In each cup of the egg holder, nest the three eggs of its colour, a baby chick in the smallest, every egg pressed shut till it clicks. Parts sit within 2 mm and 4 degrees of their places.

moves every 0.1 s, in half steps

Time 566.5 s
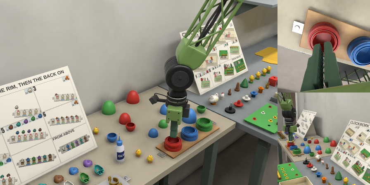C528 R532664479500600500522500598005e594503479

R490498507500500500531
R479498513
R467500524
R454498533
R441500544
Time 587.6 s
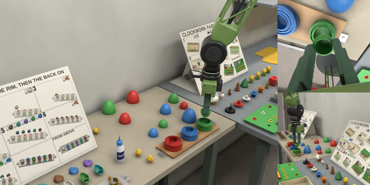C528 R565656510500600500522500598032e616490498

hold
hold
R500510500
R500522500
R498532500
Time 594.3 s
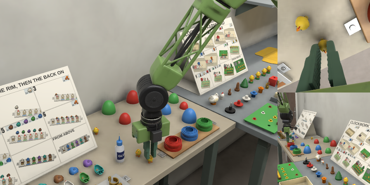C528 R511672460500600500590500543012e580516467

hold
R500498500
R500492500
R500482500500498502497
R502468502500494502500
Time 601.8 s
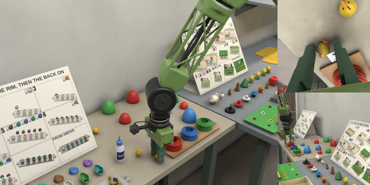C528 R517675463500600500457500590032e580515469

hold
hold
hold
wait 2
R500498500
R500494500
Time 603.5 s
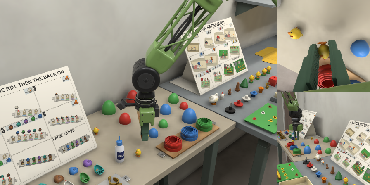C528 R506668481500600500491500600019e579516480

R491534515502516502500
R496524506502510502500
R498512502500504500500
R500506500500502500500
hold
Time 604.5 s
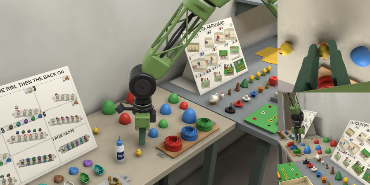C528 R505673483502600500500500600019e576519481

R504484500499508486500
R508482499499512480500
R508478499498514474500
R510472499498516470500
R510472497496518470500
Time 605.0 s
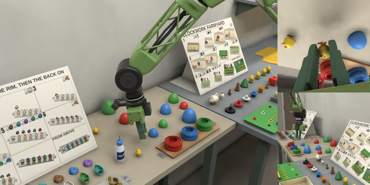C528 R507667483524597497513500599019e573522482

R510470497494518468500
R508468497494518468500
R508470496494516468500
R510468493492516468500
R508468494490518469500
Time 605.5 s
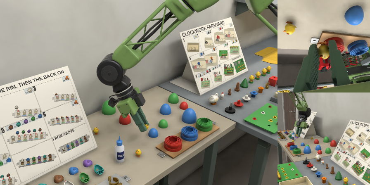C528 R509658482549586485529500596019e568529486

R506468496488518469500
R504468496488518471500
R504472496488518471500
R502480496486518471500
R500496498484518471500
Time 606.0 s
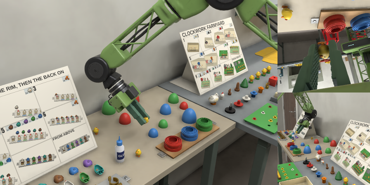C528 R510651481566567466545500589019e561537492

R502512496484518471500
R499520492484518471500
R502524494482518473500
R502540496485514479500
R500558498489510485500
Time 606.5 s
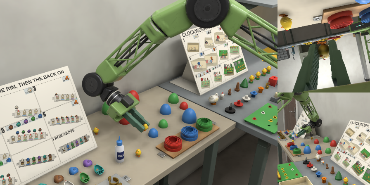C528 R510658479573545448558500582019e552553500

R498566496
R500562500498502498500
R502544500
R500528500
R500512500
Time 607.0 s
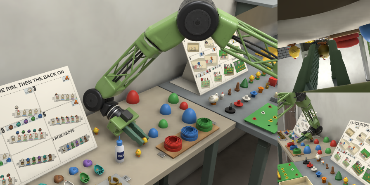C528 R510671479573542446559500581019e546563501

hold
hold
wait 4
R500502500
R500506500
R500506500
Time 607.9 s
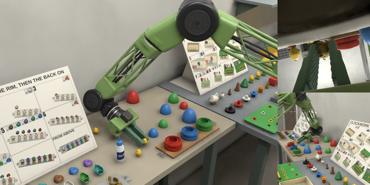C528 R510672479573543446559500581019e546564501

R500504500
R500504500
hold
hold
hold
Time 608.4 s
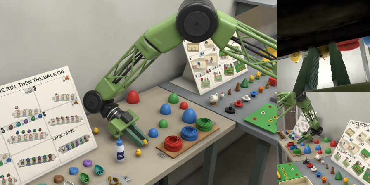C528 R510672479573543446559500581019e546564501

R500500500500500500507
hold
hold
hold
R498498500
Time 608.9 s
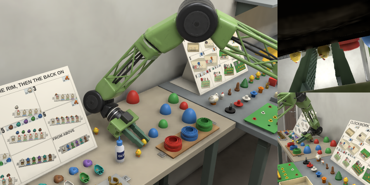C528 R510672479573543446559500581026e546564501

R494496504
R491492509
R485486511
R483478511
R485472511
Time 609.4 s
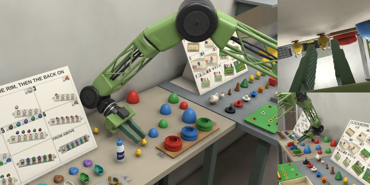C528 R507668482573543446559500581026e546565502

R491472509502500504500
R494478504509500509500
R498482502513500517500
R498488502515500523500
R496492502518500525500
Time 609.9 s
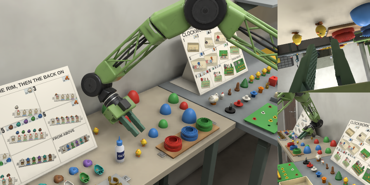C528 R505663483566558452559500581026e551555501

R494492502520500525500
R498492504520496525500
R500492504518488527500
R500494502518482527500
R502494502518480527500
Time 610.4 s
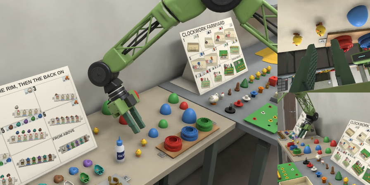C528 R505662484552579469551500586026e560540495

R502496502516478527500
R504498500514478529500
R504504500514478529500
R506504500514478529500
R504502496512478529500
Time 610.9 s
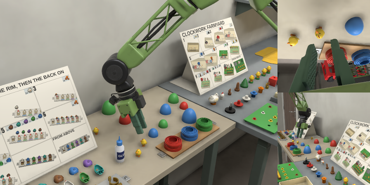C528 R506662484533594489532500595026e570526487

R504500496510478529500
R504504498508478532500
R502504496506478532500
R502504496506480528500
R500506496504484524500
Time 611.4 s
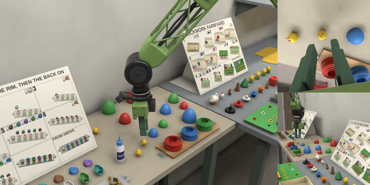C528 R507663482507600499512500599026e580515482

R498506498503488518500
R498502500503492512500
hold
R500500500
hold
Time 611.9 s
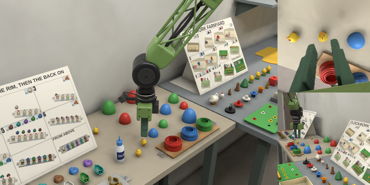C528 R507664482500600501507499600026e582513481

hold
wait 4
R498510500
R498520498
R498526498
R498526498
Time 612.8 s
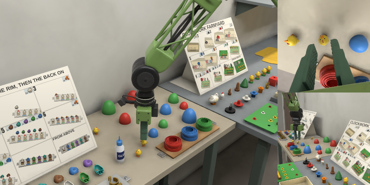C528 R506668482500600501507499600026e580515481

R500524500
R500518500
R500510500
R500506500
hold
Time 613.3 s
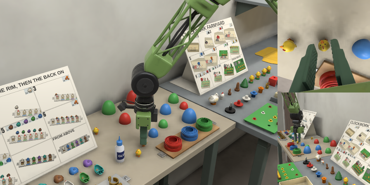C528 R506672482500600501507499600026e577518481

hold
R500500500
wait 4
R500500500500502500485
hold
hold
hold
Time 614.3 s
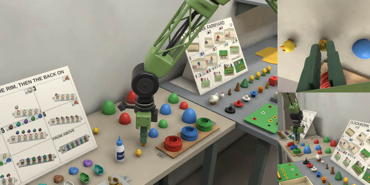C528 R506672482500600501508499600012e577518481

hold
R500500500500500500497
hold
R500496500
hold
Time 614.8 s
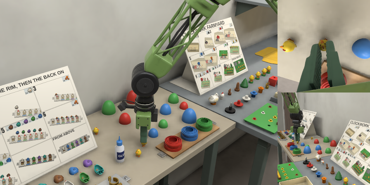C528 R506671482500600501508499600011e578517481

hold
hold
hold
hold
hold
R500500500498500500505
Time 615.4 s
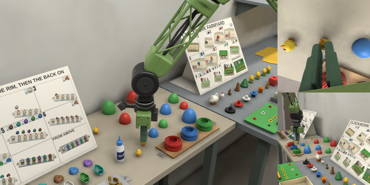C528 R506671482500600501508499600008e578517481

hold
hold
hold
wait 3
R500500500500500500509
hold
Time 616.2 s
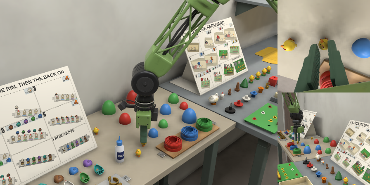C528 R506671482500600500508500600021e578517481

hold
hold
R500502500500498498500
R502504500499494492500
R502504502499492488500
R500502502499494488500
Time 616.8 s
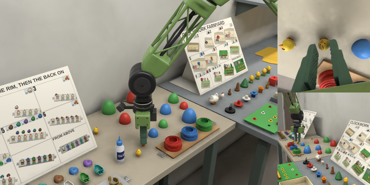C528 R507672482505600499504500600022e576519481

R500502500501496492500
hold
hold
hold
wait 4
R500500500500500500489
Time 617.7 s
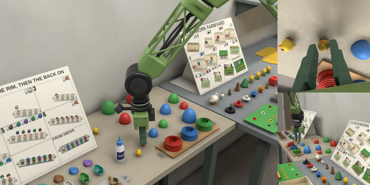C528 R507672482509600500503499600022e575520481

hold
hold
hold
R500500500500500500497
R500496500
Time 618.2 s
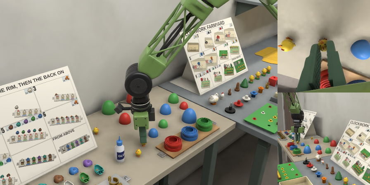C528 R507672482509600500503500600012e575520481

hold
hold
hold
hold
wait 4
R500498500499500510500
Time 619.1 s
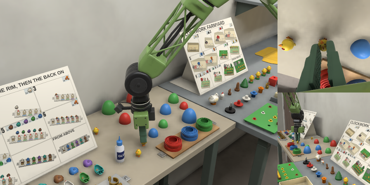C528 R506672482508600500503500600012e575520481

R500498500499496518500
R502496500501478514500
R500500500500456504500
R500500500500438500500
R500500500500426500500
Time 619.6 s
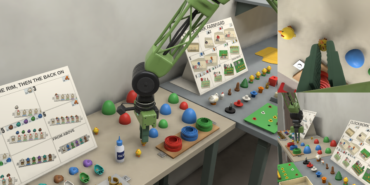C528 R507671482500600500466500594012e578517481

R500500500500422500500
R500500500500422500500
R500500500500422500500
R500500500500422500500
R500500500500420500500
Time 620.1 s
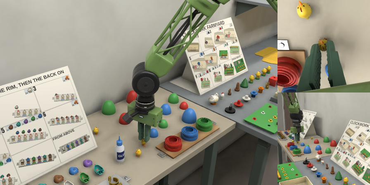C528 R507671482500600500411500545012e578517481

R500500500500420500500
R500500500500422500500
R500500500500422500500
R502500500500420500500
R500500500500420500500
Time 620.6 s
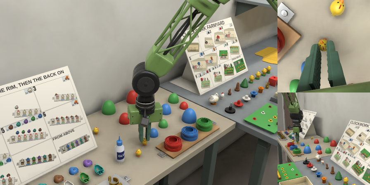C528 R507671482500600500403500478012e578517481

R500500500500424500500
R500500500500440500500
R500500500500460500500
R500500500500478500500
hold
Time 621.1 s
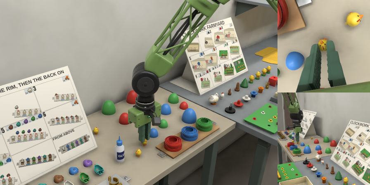C528 R507671482500600500425500434012e578517481

R500500500
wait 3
R500494500
R500488500
R502476500
R506466500
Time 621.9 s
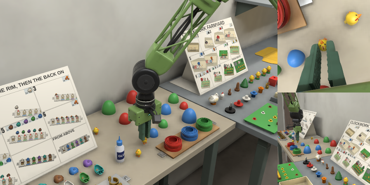C528 R507669482500600500425500434012e580515481

R524454496500502500500
R546450493500504500500
R569464490
R583482489502504500500
R577494489
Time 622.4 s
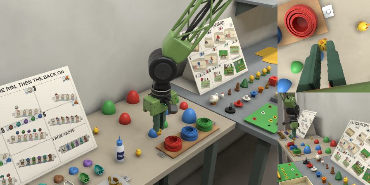C528 R521659480499600500423500436012e593504480

R564498492500502500500
R542500495
R526502496
R510510497
R502520500
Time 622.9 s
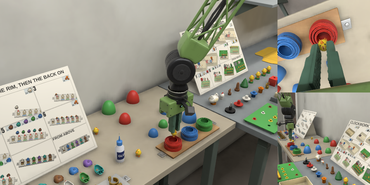C528 R532659479499600500422500437012e597501479

R500528500
R500530500
R500526500
R500518500
R500510500
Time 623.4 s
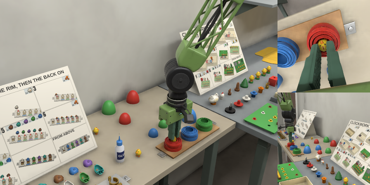C528 R532666479500600500422500437012e592504479

R500506500
R500504500
hold
hold
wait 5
R500502500
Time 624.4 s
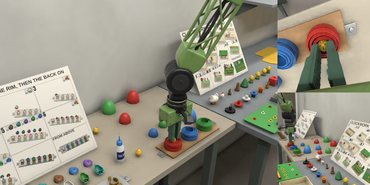C528 R532667479499600500422500437012e592505479

R500504500
hold
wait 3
R500502500
hold
hold
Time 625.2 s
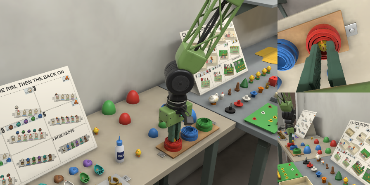C528 R532668479499600500422500437012e591505479

hold
R500500500500500500504
hold
hold
hold
R500498500
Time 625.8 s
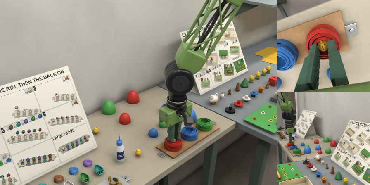C528 R532668479499600500422500437016e591505479

R500494500
R500488500500502500500
R498484500500506500500
R494486498500512500500
R486488495500518500500
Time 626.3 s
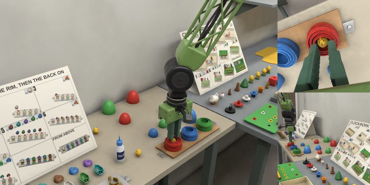C528 R531665479499600500419500441016e593504479

R477490491500526500500
R473492490500532500500
R469494490500536500500
R469496488500536500500
R467498488500536500500
